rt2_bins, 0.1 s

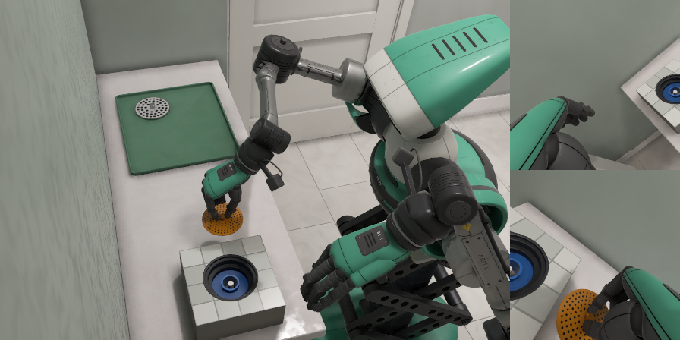R 536 56 109, -1 0 -100, 100 7 -1, 1, tips 15 35 125, 16 57 126, 7 45 62, -10 42 56, -22 41 51. L 400 397 325, 0 0 -100, -100 0 0, 96, tips 15 12 123, 21 -106 124, 4 -106 125, -13 -107 122, -28 -104 102. Base. Camera 648 807 1014, -16 -69 -71, -98 19 4

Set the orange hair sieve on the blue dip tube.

0 129 147 129 128 128 128 255 128 128 128 128 128 128 128 128 128 128 128 128 128 128 128 128 128 128 128 128 128 0 128 128 128 128 128 128 128 128 128 128 128 128 128 128 128 128 128 128
